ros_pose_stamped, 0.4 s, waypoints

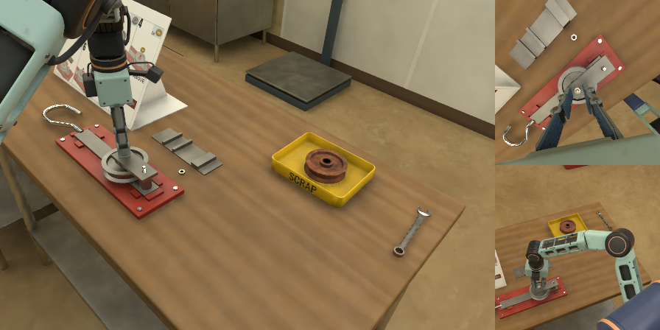R 467 265 92, 0 1 -100, -44 -90 -1, 26. Base. Camera 129 -385 619, 58 51 -63, 69 -72 6
pose: {position: {x: 0.4666, y: 0.2653, z: 0.0922}, orientation: {x: -0.974, y: 0.228, z: -0.001, w: 0.004}}
gripper: {position: 0.0262}
base: {forward: 0.0000, left: 0.0000, turn_left: 0.000}

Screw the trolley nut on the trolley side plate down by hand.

pose: {position: {x: 0.4661, y: 0.2668, z: 0.0897}, orientation: {x: -0.994, y: 0.107, z: 0.000, w: 0.004}}
gripper: {position: 0.0250}
